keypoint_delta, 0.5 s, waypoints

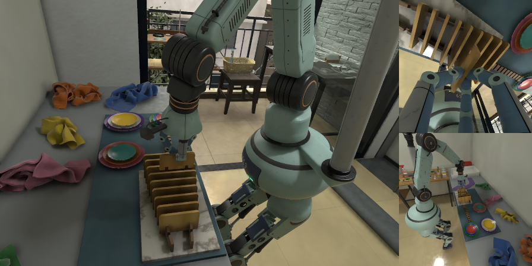R -20 369 485, -5 98 19, -22 -20 96, 2, tips 0 -12 146, 5 5 145, -6 5 145. Base. Camera 548, 5 53 85, 100 -9 0

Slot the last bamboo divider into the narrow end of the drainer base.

R526514357497499514495493522t500515492i485489489m515488489 B500500500
